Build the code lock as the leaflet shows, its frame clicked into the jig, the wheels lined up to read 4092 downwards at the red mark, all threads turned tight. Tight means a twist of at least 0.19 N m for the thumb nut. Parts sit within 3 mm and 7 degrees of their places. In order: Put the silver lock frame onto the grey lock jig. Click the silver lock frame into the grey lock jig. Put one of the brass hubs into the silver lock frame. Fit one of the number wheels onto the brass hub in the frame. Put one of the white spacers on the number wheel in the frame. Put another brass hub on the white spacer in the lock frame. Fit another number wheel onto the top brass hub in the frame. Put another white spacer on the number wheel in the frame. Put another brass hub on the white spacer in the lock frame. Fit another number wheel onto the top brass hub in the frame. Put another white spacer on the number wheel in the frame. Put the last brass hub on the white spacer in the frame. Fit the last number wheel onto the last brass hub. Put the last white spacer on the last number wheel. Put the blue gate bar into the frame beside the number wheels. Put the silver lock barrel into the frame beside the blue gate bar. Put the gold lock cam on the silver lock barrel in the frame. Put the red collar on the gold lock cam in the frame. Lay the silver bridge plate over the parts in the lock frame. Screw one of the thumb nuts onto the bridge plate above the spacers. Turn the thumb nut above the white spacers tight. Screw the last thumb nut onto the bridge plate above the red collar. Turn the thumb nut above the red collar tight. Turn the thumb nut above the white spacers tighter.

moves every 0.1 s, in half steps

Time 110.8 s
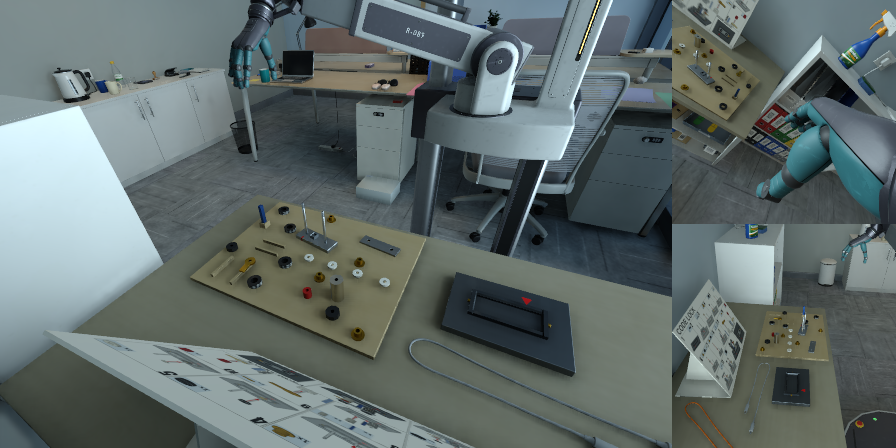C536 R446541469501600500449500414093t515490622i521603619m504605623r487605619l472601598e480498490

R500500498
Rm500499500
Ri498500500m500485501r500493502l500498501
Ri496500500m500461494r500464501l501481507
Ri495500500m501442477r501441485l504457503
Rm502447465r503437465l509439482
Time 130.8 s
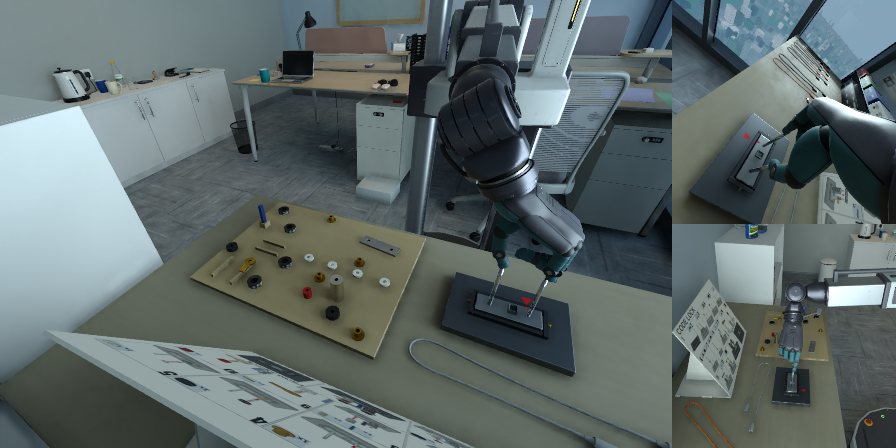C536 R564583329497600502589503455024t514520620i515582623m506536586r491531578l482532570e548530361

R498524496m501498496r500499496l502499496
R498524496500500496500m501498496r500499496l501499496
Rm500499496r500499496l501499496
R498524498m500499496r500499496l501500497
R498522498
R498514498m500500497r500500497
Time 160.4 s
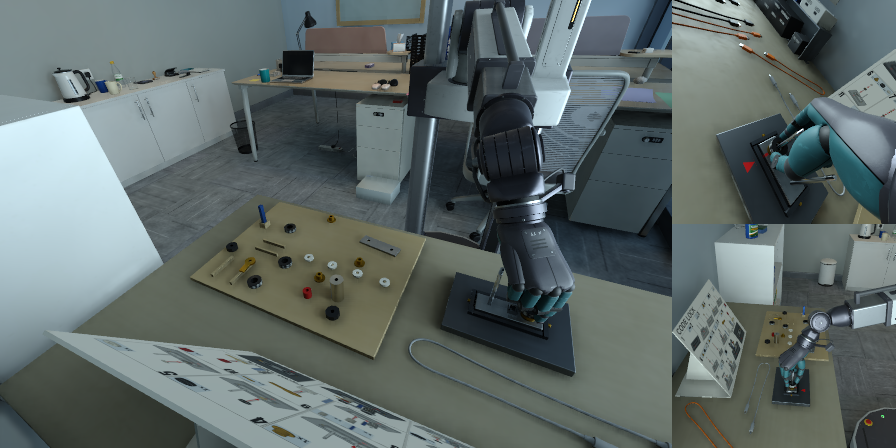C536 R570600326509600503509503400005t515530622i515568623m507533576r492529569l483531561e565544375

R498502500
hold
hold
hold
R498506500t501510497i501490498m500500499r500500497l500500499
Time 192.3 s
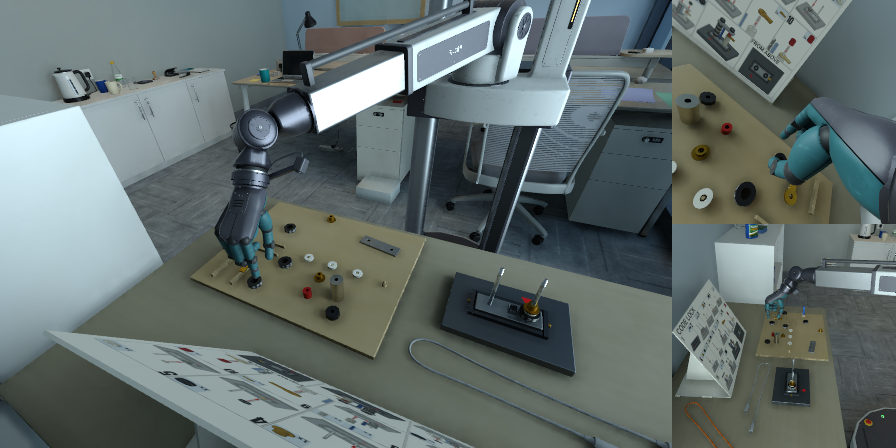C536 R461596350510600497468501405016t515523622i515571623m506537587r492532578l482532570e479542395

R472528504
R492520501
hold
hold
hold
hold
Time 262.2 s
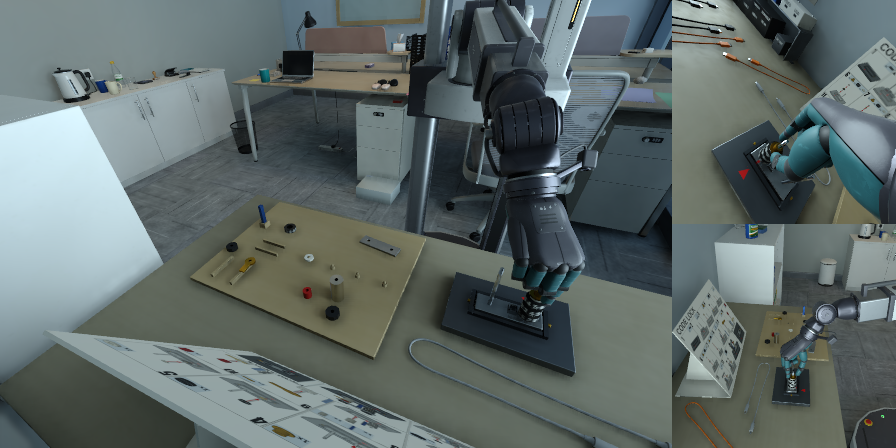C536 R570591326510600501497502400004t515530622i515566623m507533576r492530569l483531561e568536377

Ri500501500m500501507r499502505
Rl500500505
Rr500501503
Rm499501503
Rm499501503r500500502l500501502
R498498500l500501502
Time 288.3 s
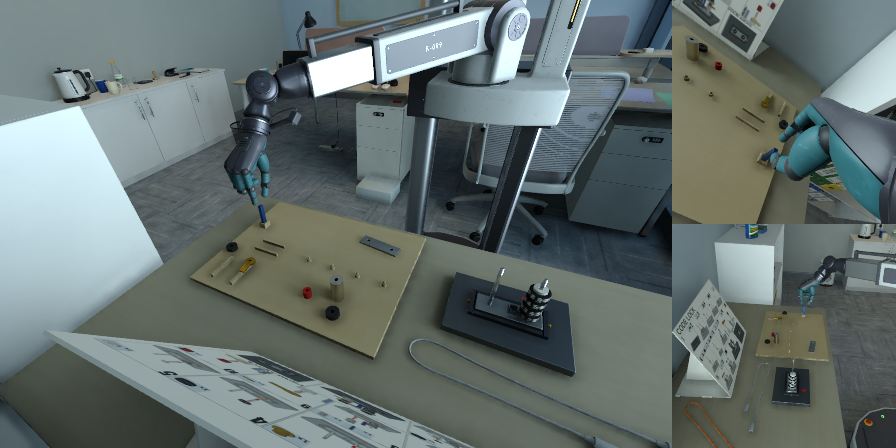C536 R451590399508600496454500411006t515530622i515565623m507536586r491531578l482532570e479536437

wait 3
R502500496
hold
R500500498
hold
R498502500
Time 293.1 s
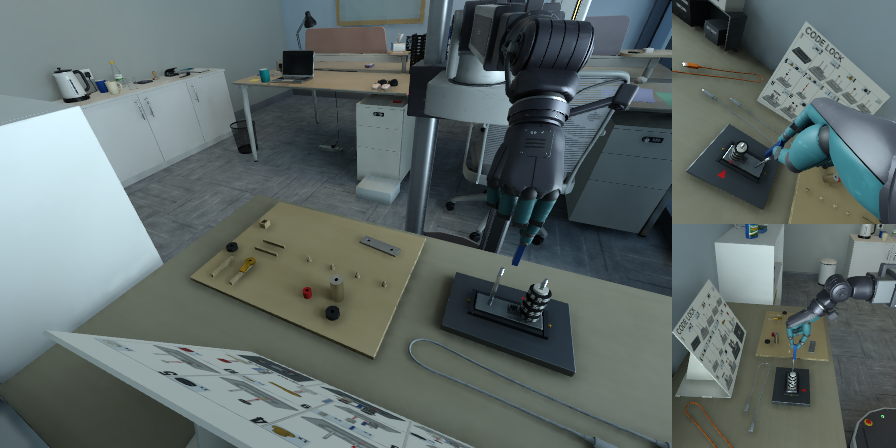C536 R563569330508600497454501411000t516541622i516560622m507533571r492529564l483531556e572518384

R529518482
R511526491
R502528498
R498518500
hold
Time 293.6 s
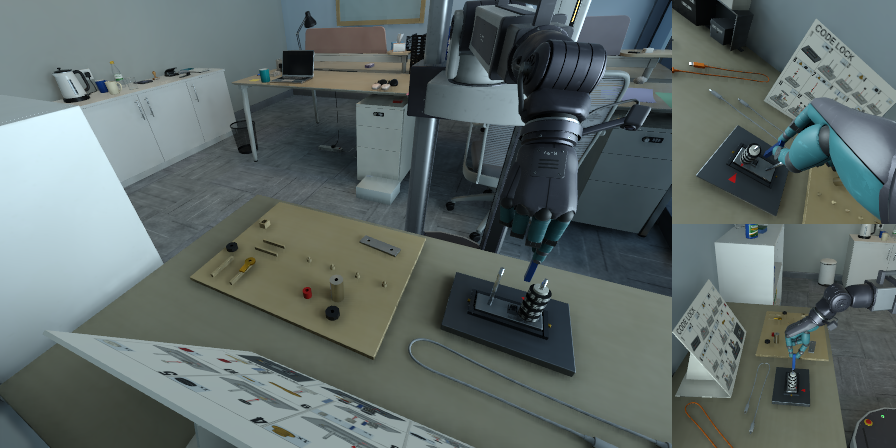C536 R566574329508600496454501411000t516541622i516560622m507533571r492529564l483531556e575523382

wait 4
R496500500
R494500500
hold
hold
hold
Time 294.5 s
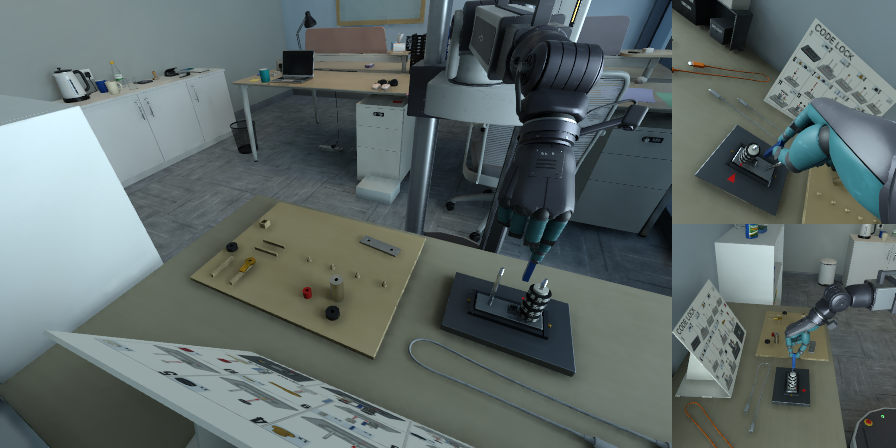C536 R565574329508600496454501411000t516541622i516561622m507533571r492529564l483531556e575523382

R498512500498500500500
R500528500498498502500
R500546500
R498556500
R498552500
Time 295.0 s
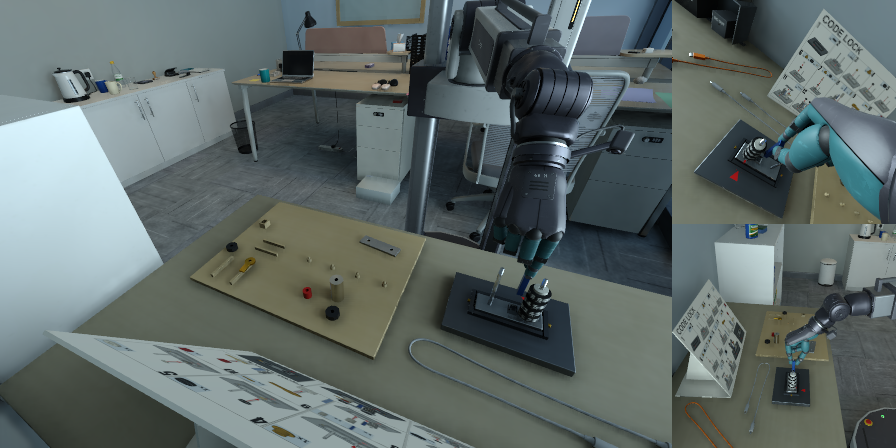C536 R565584329507600496455499411000t516541622i516561622m507533571r492529564l483531556e575531382

R498540500
R498522500
hold
hold
hold
R498500498
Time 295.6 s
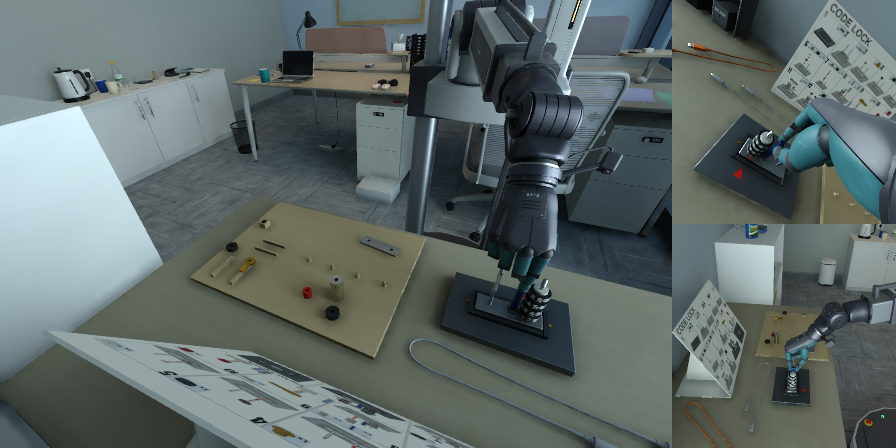C536 R565589329507600496455499411000t516541622i516561622m507533571r492529564l483531556e575535382

R498502498498500498500
R498504500
R498506500
hold
R498504500
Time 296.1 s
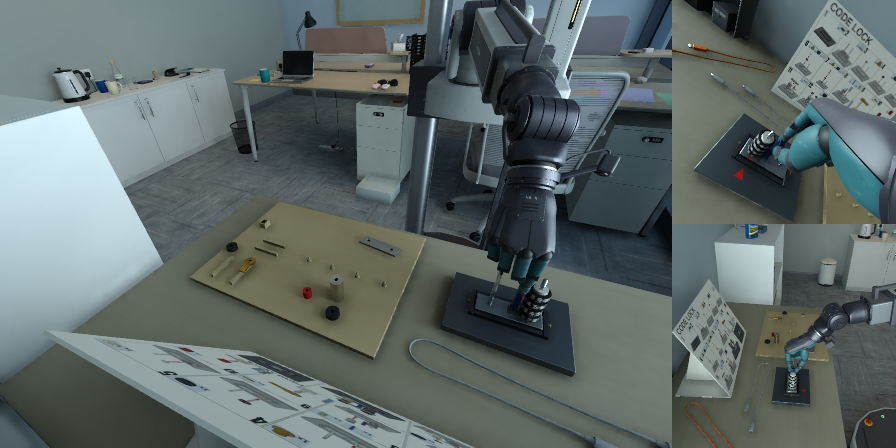C536 R565590329508600495455499411000t516541622i516561622m507533571r492529564l483531556e575536382

hold
hold
hold
R498506498
R498510498
hold
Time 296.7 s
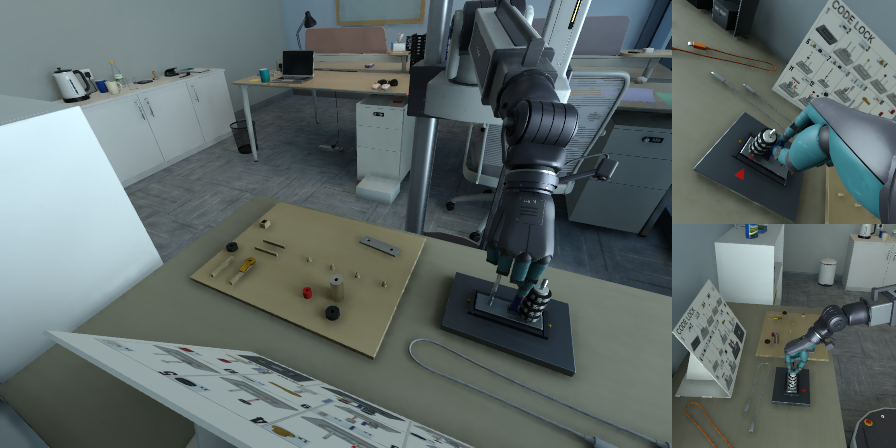C536 R565592329508600495455499411000t516541622i516561622m507533571r492529564l483531556e575538382

R498502500
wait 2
Rt501509497i501492498
Rt500503499i500497499r500500499l500500501
Rt500499500i500501500r500500501l500500501
Rr499500500l501500500
Rt500499500r500500499l501500500
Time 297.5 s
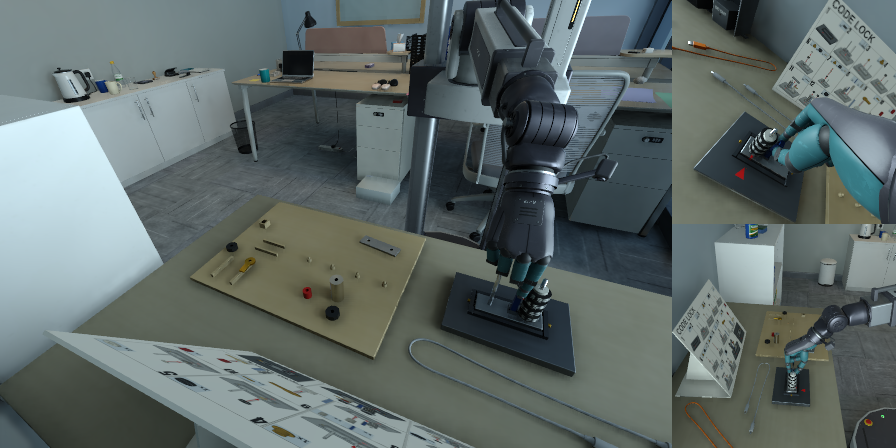C536 R565592329508600495455499411000t515539622i516562622m507533571r492529565l483531557e575538382

Ri500501500r500500499
Rt500497500i499503501
Rt500491499i499507501m500500504r500500503l500499504
Ri499505501m500501505r499501507l499500508
Ri500502500m500502511r499501505l499500506
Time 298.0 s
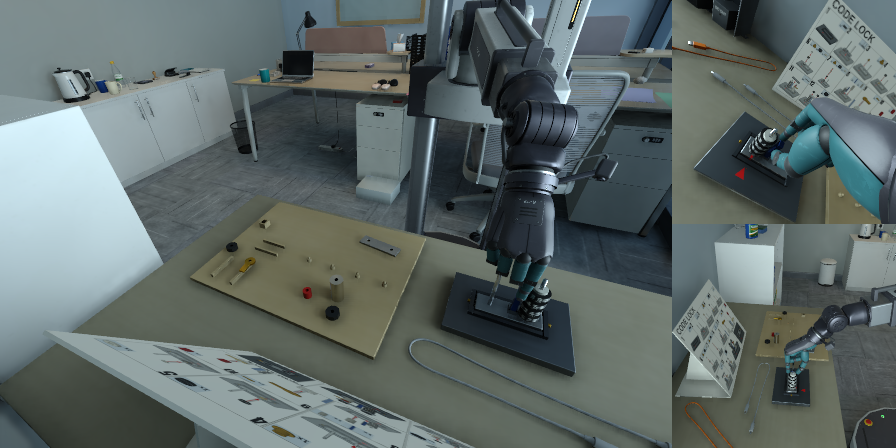C536 R565592329508600495455499411001t515534622i515567623m507533572r492529566l483531558e575538382

Rt500498500i500498500m500502507r499500503l499501509
Rm500502506r500501503l500501506
Ri500498500m500501503r500501503
Rm500501503r500501503
Rm500501505r500501503l500501502
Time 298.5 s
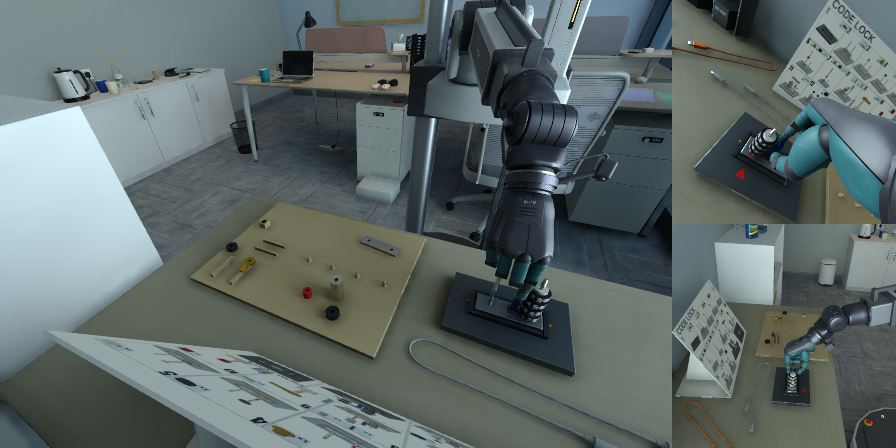C536 R565592329508600495455499411005t515530622i515565623m507535583r492531575l482532567e575538382

R498496500r500501503l500501502
R498482500l500501502
R496466500t500498500i500502500
R486454501500502500500t500494500i500505500l500500501
R468452504500504500500i500505500
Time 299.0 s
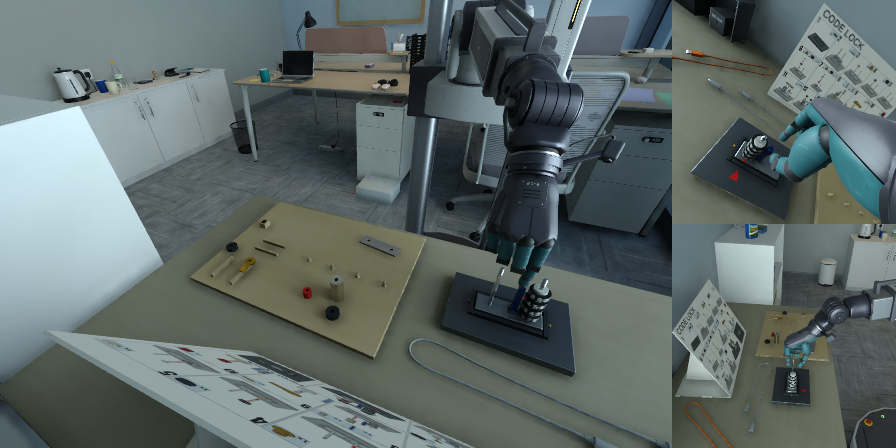C536 R564584329508600494454499411010t515527622i515568623m507536587r492532578l481532570e574532383

R435474511502506500500i500504500l501500501
R401498516502510500500
R379512519500512500500
R371516522500512500500l500500501
R371518522502514500500
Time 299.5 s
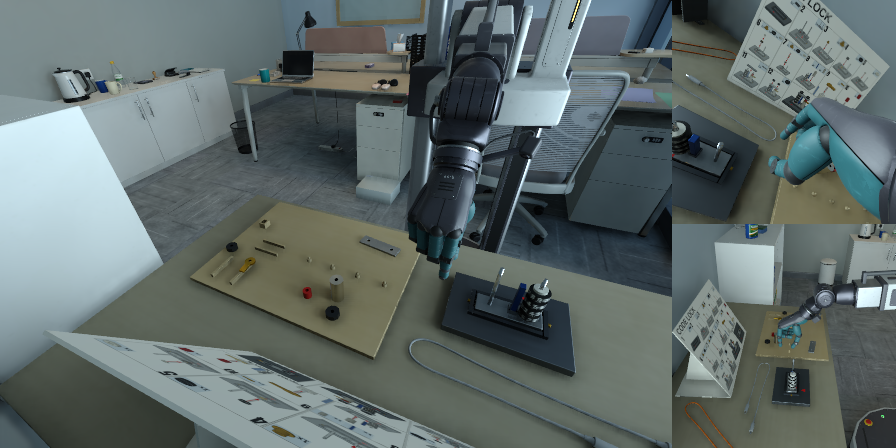C536 R538584334508600494447500415014t515524622i515571623m507536587r492532578l482532570e555531385

R373520522502514502500
R371520524502514502500
R373518522500514502500
R383518519500512502500
R399518518502510502500
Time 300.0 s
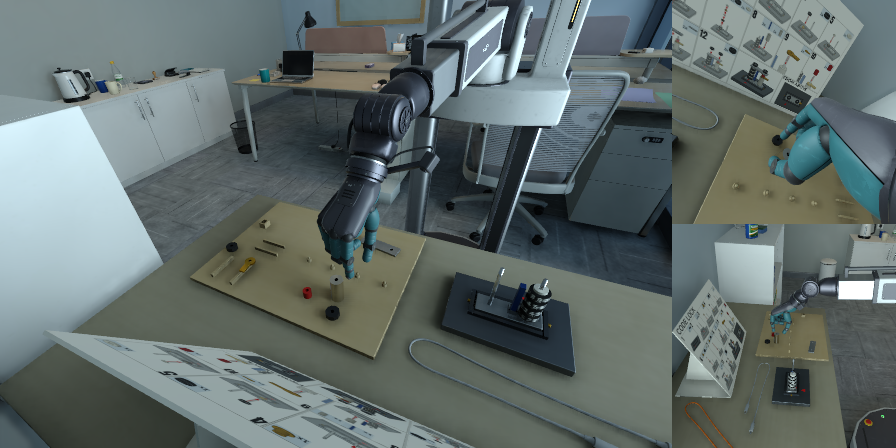C536 R502589340508600495436501423014t515524622i515571623m507536587r492532578l482532570e529535387

R437524511502508500500
R472528504
R492518501
hold
R500502500500500502500
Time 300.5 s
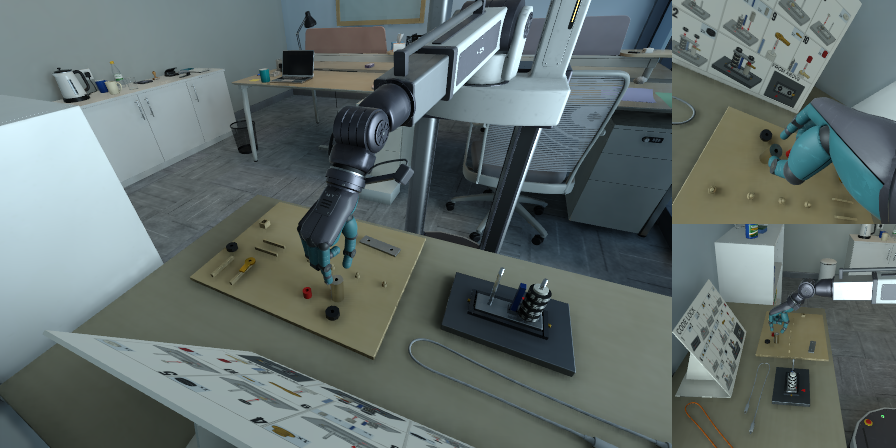C536 R496593341507600495434501425014t515524622i515571623m507536587r492532578l482532570e522539387

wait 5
R500500498
hold
hold
hold
R496510502
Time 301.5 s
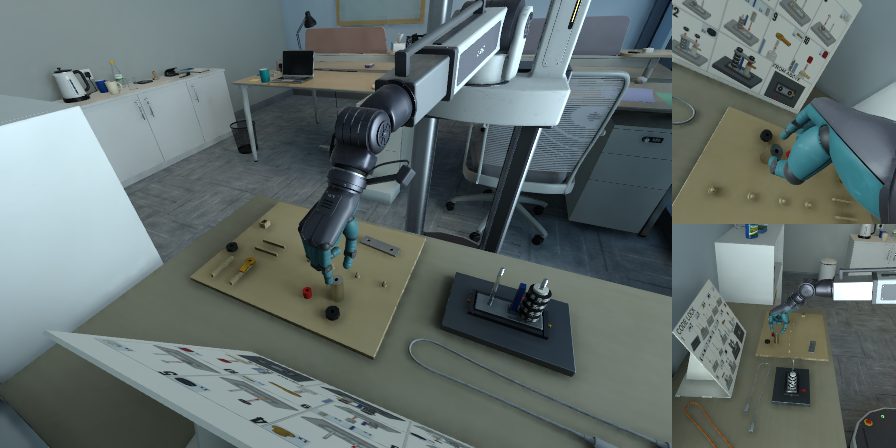C536 R496594341507600495434501425014t515524622i515571623m507536587r492532578l482532570e522539387

R492522503
R492530501
R496532500t500501500
R498530500t500505500i500497500
R500526500
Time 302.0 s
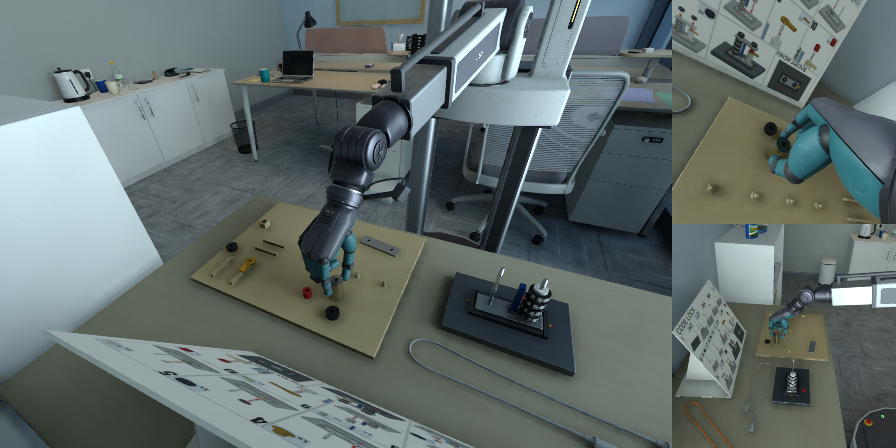C536 R495602342507600495434501425011t515527622i515570623m507536587r492532578l482532570e521545387

R500516500
Rt500504500i500497500
Rt500504500i500497500
Ri500497500
Rt500501500i500499500
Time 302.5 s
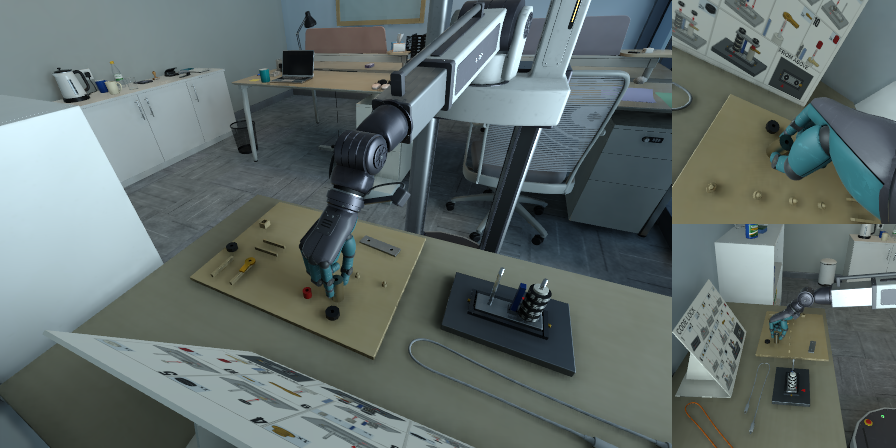C536 R495603342507600495434501425006t515531622i515567623m507536587r492532578l482532570e522547387

Rt500505498i501494499m500500499r500499499l501500499
Rt501510496i502489498m500498496r500499496l501499496
Rt501513495i502486497l502499496
Rm500498496r500499496l502499496
Rm500498496r500499496l502500496
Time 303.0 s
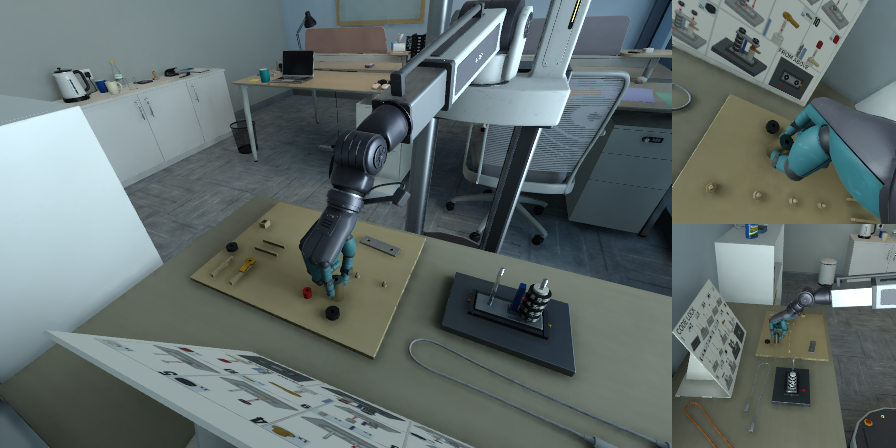C536 R495603342507600495434501425002t516532621i516565623m507534582r492530574l483531566e522547387

Rm500498496r500499496l501500496
Rm500499496r500499496l501499496
R498498500m500499496r500499496l501499496
R500484498m500499496r500499496l501500496
R510468497m500499496r500499496
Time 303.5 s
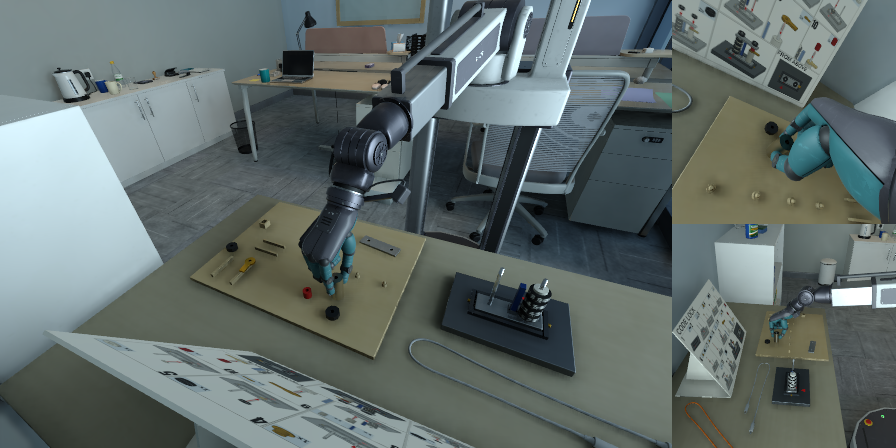C536 R496601342507600495434501425001t516532621i516565623m507532576r492529569l484530559e522546387

R544458493500496500500m500499496r500499496
R581456488498494500500m500500496r500500496l500501498
R607454484500492500500
R619454481500492500500
R623454478500490498500m500500497r500500497
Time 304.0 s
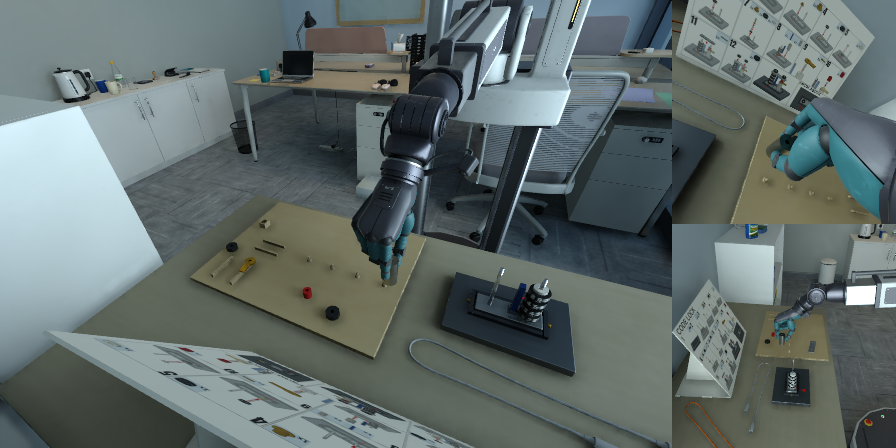C536 R521588338506600495439500421001t516532621i516565623m507532572r492529565l483531556e540536387

R623454480500490498500
R621456481500490498500
R619456481500490498500
R607460482500492498500
R587468485500494498500
